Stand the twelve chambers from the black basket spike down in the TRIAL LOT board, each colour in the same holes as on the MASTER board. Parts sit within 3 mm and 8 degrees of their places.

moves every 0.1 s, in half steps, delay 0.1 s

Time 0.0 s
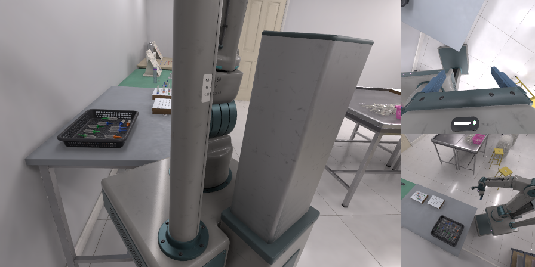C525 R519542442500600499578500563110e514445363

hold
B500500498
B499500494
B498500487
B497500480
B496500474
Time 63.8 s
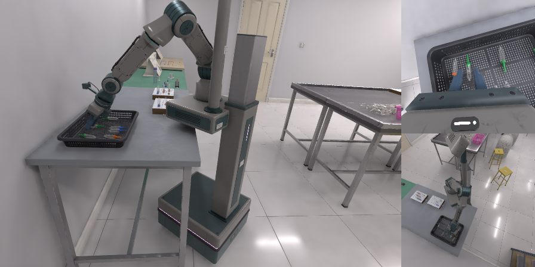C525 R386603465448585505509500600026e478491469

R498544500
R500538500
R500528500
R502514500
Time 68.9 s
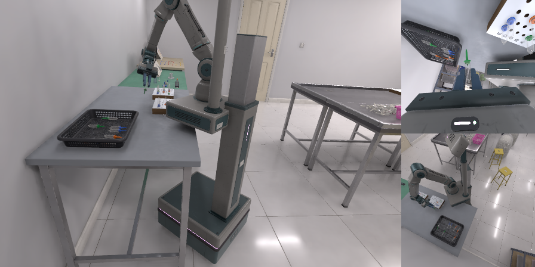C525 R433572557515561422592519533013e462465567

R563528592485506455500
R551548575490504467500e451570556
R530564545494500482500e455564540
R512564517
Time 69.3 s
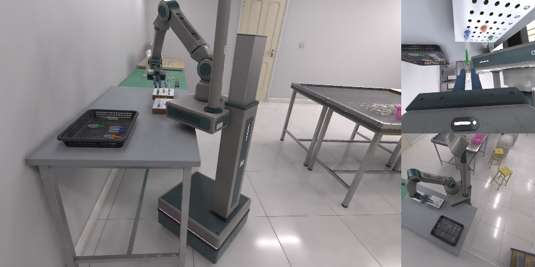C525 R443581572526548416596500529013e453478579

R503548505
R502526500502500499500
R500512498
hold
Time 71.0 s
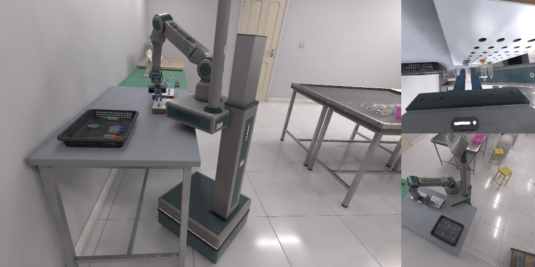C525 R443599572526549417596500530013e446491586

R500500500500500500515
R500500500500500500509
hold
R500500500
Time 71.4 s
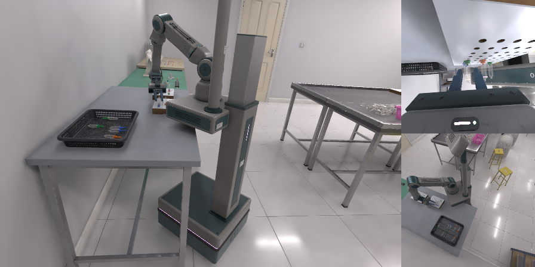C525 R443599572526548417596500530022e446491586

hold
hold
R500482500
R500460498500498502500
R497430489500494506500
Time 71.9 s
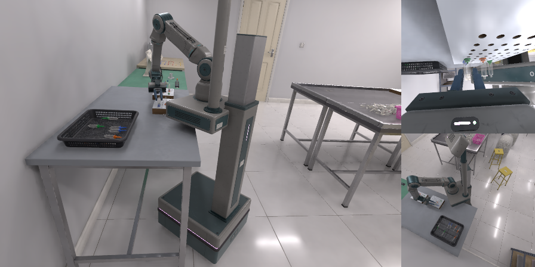C525 R443595572526549417595500530022e448488584

R489414477499488514500
R478430455496474532500
R469464441495462546504
R467486436493456552500
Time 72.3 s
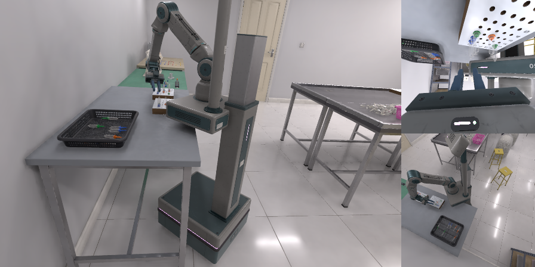C525 R439581564529553421586521546026e454475576

R470496439491452553500
R473498444491450553500e503484470
R472500446491450551500e501486469
R471500441490450549500e501488471
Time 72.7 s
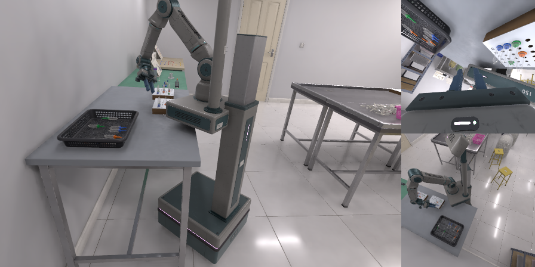C525 R433581552535561429551552569026e455471570

R473500442488448547500
R475502442486448546500
R475502442487446544500
R475502442487444542500
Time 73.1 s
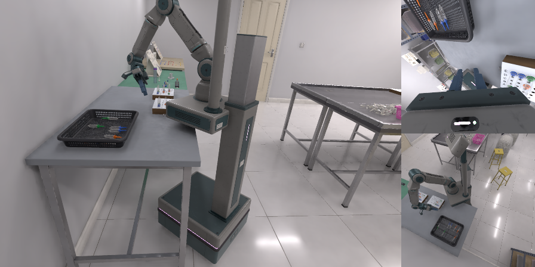C525 R427581539539567437501568573026e455470565

R475502442485444542500
R475504442484444539500
R477506443484442539500
R478506441484442537500
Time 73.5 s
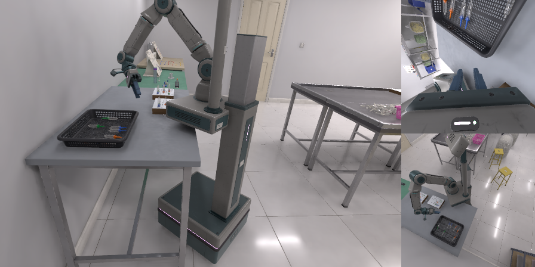C525 R422582527543573447452569555026e453471561

R478506439483440535500
R478506441483440533500
R480508441482438531500
R482508442483438529500
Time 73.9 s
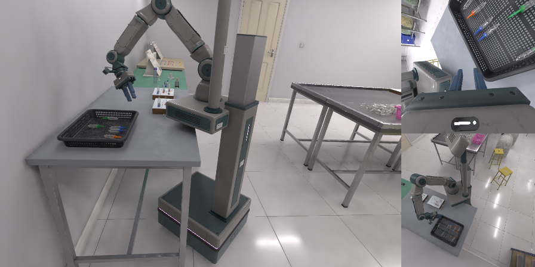C525 R417584514547577457420557516026e449473556

R482508440481438526500e475520469
R482508440480438524500
R482510440480436524500
R482510442480436522500
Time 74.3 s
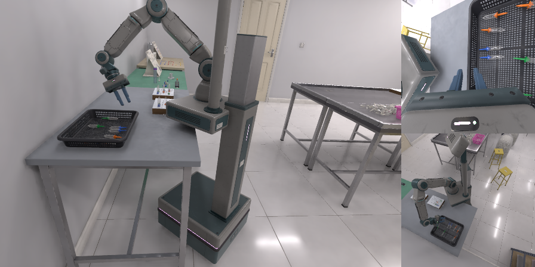C525 R414586501550581468414540469026e443478550

R484510440481434520500
R484512440479434517500
R484512440478434515500
R484514440478434513500
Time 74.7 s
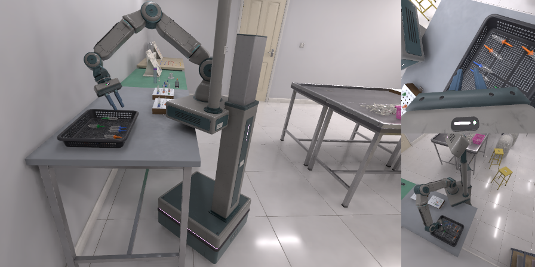C525 R410588488552583480437522426026e436486544

R487514437479434511500
R488516433477436509500
R486522433480440507500
R486536439486456505500
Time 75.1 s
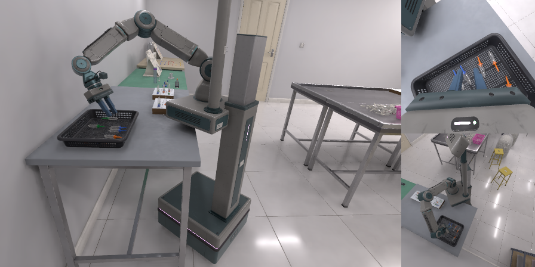C525 R407592475553584492478504403026e430498534

R490544448491476502500
R495540470496490501500
R498528491
R498514500
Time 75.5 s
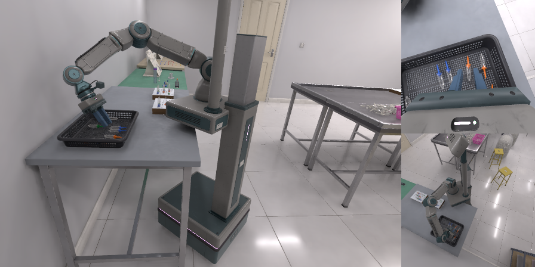C525 R406600467553585495489500401026e427506527

hold
R500500500
hold
hold
R502516500
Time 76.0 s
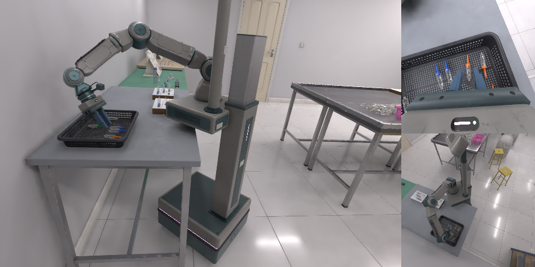C525 R405601467553585494489500401026e427507527

R504534501500502500500
R504546501
R502546500
R500540500
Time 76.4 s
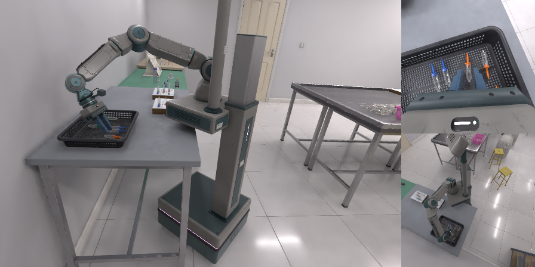C525 R406609468553585494488500401026e425512526

R500530500
R500516500
hold
hold
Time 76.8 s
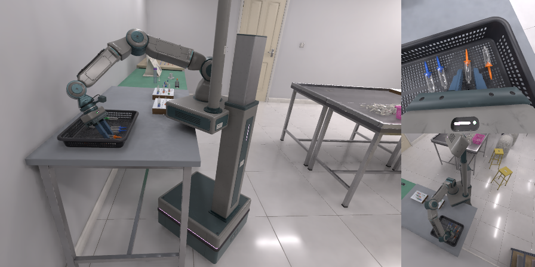C525 R406613467553585494488500401026e425514526

R500498502500500500484
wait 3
R500500500500500500497
R500500500500500500497
R500500500500500500505
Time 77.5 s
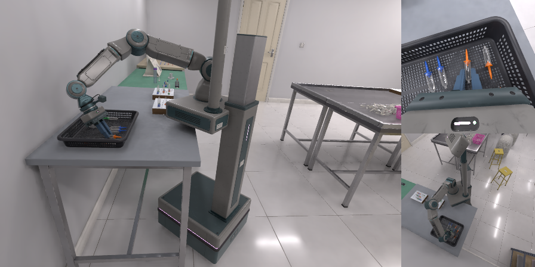C525 R406613468553585494488500401013e425514526

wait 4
R502482500
R502462500e510470502
R500436500e516454504
R500420500500500500500
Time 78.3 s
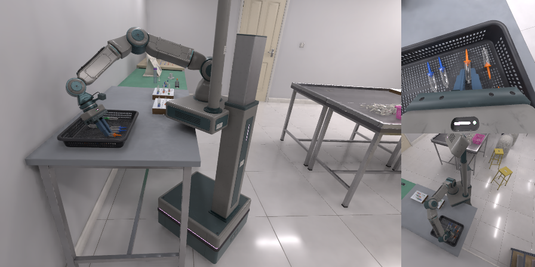C525 R406608468553585494488500401013e426509526

R500428500
R502450500
R502476500
hold
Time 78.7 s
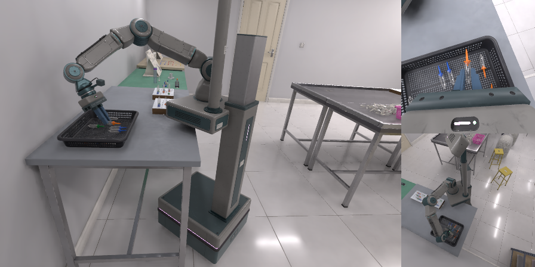C525 R406595467552585494488500401013e429502528

hold
R500500500
R501498502
R504494516500502500500
R508488533502508500500
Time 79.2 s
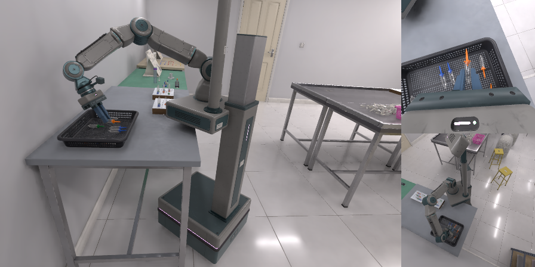C525 R406594468553585494488500401013e429501529

R517480556509526498500
R523474572516544496500
R523474574518558492500
R520478567521564491500
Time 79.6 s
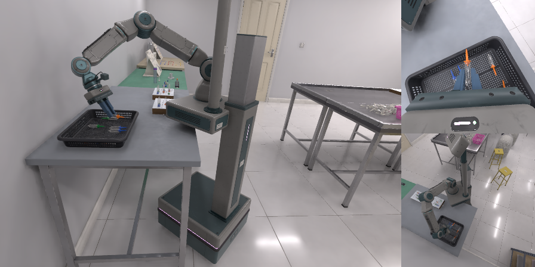C525 R410590480552585488465508407013e434490540

R519480563521566489500
R520480561522564487500
R521480563520564484500
R522482561521564483500e536458528
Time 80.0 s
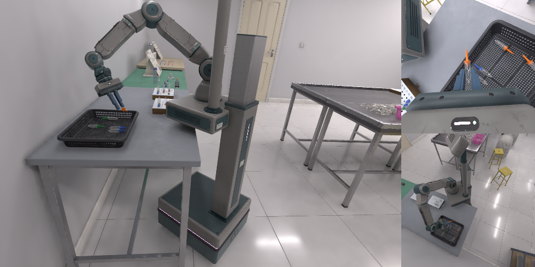C525 R414585494551583476428526436013e441480549

R522482559521564481500e535462523
R522482559520564478500e535466523
R522484561518562476500
R522484561518562476500
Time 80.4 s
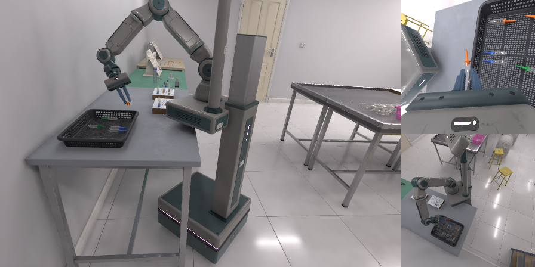C525 R419582506548580465413545481013e449472554

R524486560519562474500
R524486562519560472500
R524486562518560469500
R524486560517560467500
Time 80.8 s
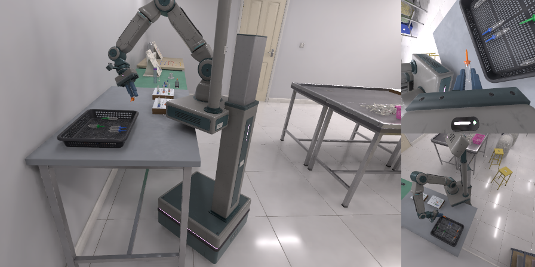C525 R423579519546577455425561527013e456467559

R526488560517558467500
R526488560515558465500
R526488560516556463500
R528490561514556462500
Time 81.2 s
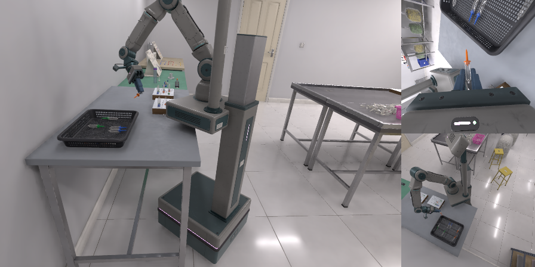C525 R429576532542571444462570561013e460465563

R529492559514554460500
R529492559515554458500
R529492559513554456500
R531494559511552455500
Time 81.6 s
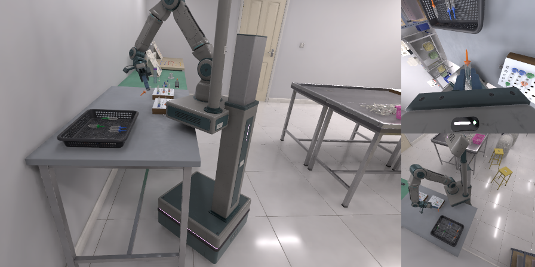C525 R435574545538566435511566574013e463464567

R531496559510550453500e498508516
R531496559510550453500
R531496557510548451500
R533498558509546449500
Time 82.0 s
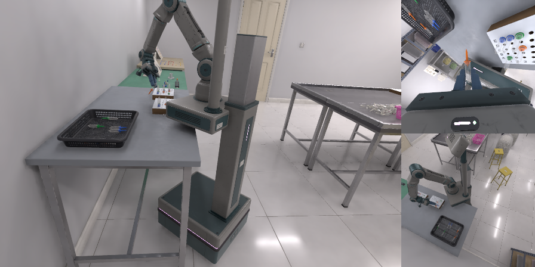C525 R441573557533559426558548565013e463466571

R532500560509546449500
R532504560507544448500
R538520563506540450500
R537540565505534456500
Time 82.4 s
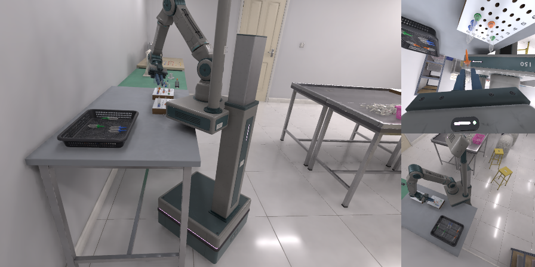C525 R448573570529551419589516542013e461471579

R526558546502520474500
R513564522
R503552505500500498500
R500532502
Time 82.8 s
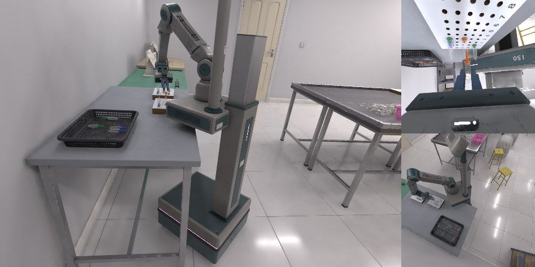C525 R453585578527548416595500530013e455481587

R500516500
hold
hold
hold
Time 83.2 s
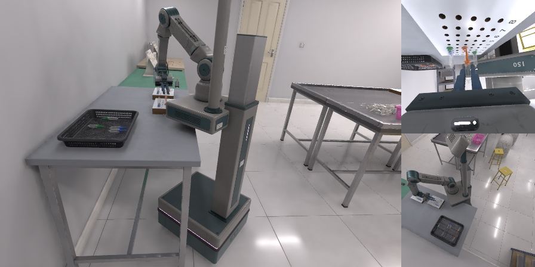C525 R453588578527548417595500531013e455483587

hold
R500506500
R498514500
R498524500
R500532500
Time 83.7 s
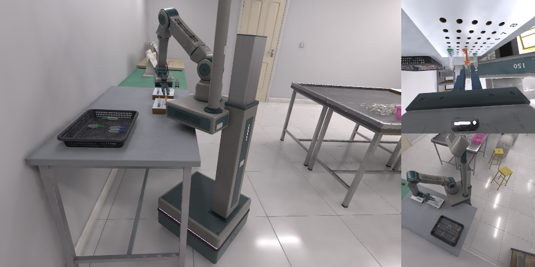C525 R453591578527548417595500531013e453485588

R500536502
R500534502
R500526500
R500516500
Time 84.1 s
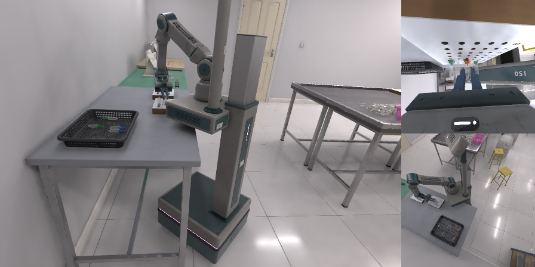C525 R453598578527548416595500531013e451490591

hold
R500502500
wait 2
R500500500502500500515
R500500500502500500509e495500495
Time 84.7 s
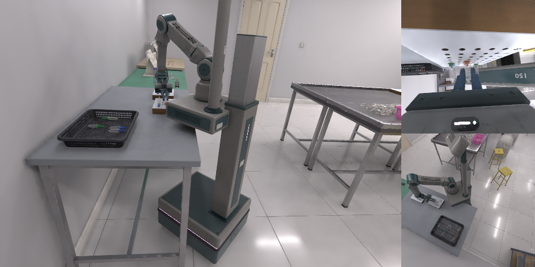C525 R453599578527548417595500531013e451490591

hold
hold
hold
hold
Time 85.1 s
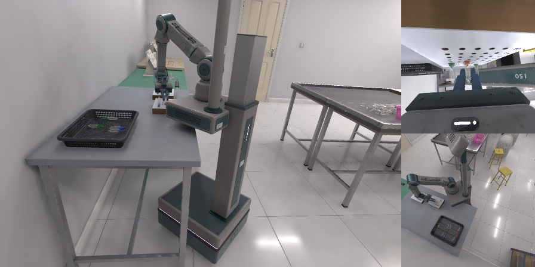C525 R453599578527549417595500531022e450490591

hold
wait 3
R500484498
R500464498
R493434496500502498500
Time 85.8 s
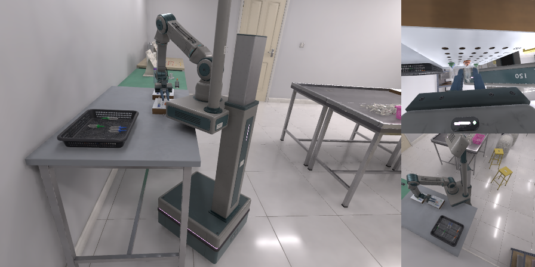C525 R453597578527549417595500530022e451488589

R479414493503504495500
R445428482516510485500
R411456469527516474504
R394480463535524466500
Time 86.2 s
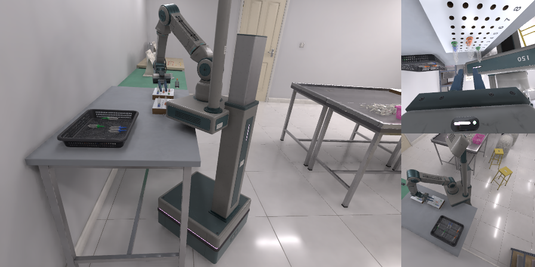C525 R445582576526554420596490525025e454477578

R395492459540528465500
R398498456541532467500e469496418
R399502450541534467500
R403504443541538469500
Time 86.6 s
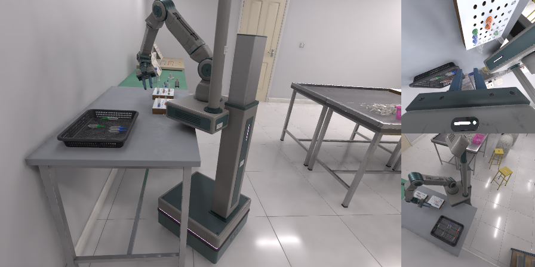C525 R422580567527569432592462498026e447476561

R408506438542540473500
R414506431541540475500
R418508426541542475500
R423512419540544479500
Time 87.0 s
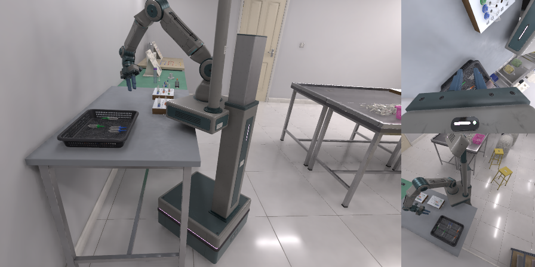C525 R403582553526582448577450460026e443477543

R431514415540544481500
R440514411539546483500e494522402
R445516408540548487500e499526397
R453518402540548489500
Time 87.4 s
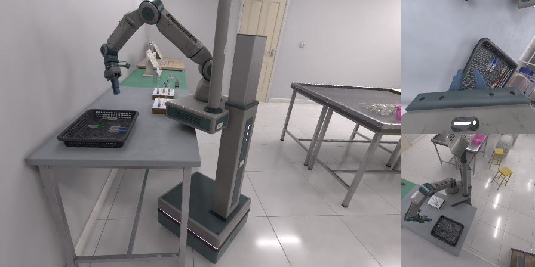C525 R388585535524591466551459424026e442482523

R459520399539550491500
R466520399538550495500
R470522396537550499500
R477526395533546500500
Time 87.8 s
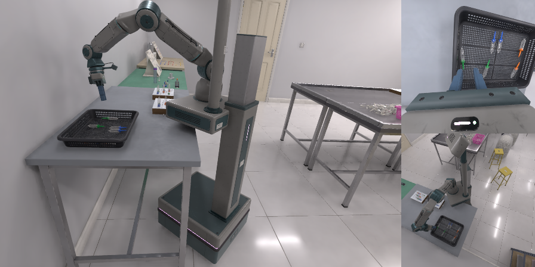C525 R380589514520597486518483403026e444490502

R482530401527538501500e513560415
R486538422516524500500e511568424
R493544447508512502500e507568438
R496538474e503550464
